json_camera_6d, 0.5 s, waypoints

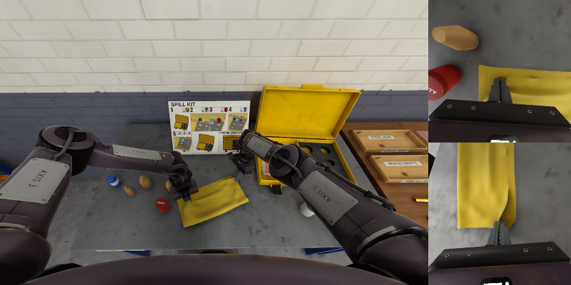R 112 181 841, -27 84 47, -44 -54 71, 2. L -127 260 780, 0 62 79, 93 -29 23, 2. Base. Head 0 52. Camera 798, 0 -62 -79
{"right": {"position": [0.112, 0.181, 0.841], "rotation": [-0.856, 0.021, -0.516, -0.443, -0.543, 0.713], "gripper": 0.002}, "left": {"position": [-0.127, 0.260, 0.780], "rotation": [-0.369, -0.733, 0.571, 0.930, -0.289, 0.229], "gripper": 0.002}, "base": [0.000, 0.000, 0.000], "head": [0.000, 0.899]}

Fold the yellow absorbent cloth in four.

{"right": {"position": [0.114, 0.182, 0.839], "rotation": [-0.857, 0.021, -0.516, -0.443, -0.542, 0.714], "gripper": 0.000}, "left": {"position": [-0.126, 0.259, 0.780], "rotation": [-0.371, -0.734, 0.569, 0.929, -0.292, 0.230], "gripper": 0.000}, "base": [0.000, 0.000, 0.000], "head": [0.000, 0.899]}
